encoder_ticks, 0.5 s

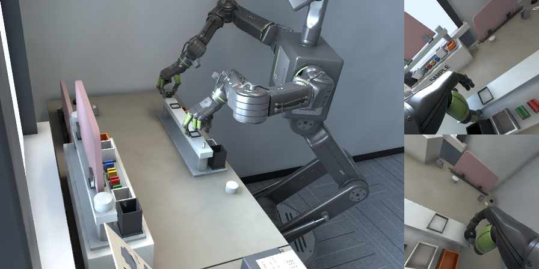R joints 106 44 -119 113 56 -53 74, 509 -151 127, 0 0 -100, 98 18 0, 19, tips 7 28 123, 21 59 124, 10 64 124, -10 43 56, -22 41 51. L joints 99 43 -106 135 54 -93 114, 397 153 139, -1 0 -100, -94 -33 1, 58, tips 15 -10 125, 23 -83 126, 6 -83 126, -10 -40 66, -22 -39 59. Torso joints 357. Base. Camera 510 1350 879, -9 -84 -53, -99 4 10
3259,2549,695,3334,2686,1448,2895,19,7,28,123,21,59,124,10,64,124,-10,43,56,-22,41,51,3169,2533,843,3588,2658,988,3345,58,15,-10,125,23,-83,126,6,-83,126,-10,-40,66,-22,-39,59,357,0,0,2048

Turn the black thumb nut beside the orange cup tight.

3244,2505,714,3340,2661,1305,3092,1,26,75,98,20,40,116,5,39,112,-10,43,56,-21,41,52,3170,2533,844,3590,2658,987,3346,58,15,-10,125,23,-83,126,6,-83,126,-10,-40,66,-21,-39,59,357,0,0,2047
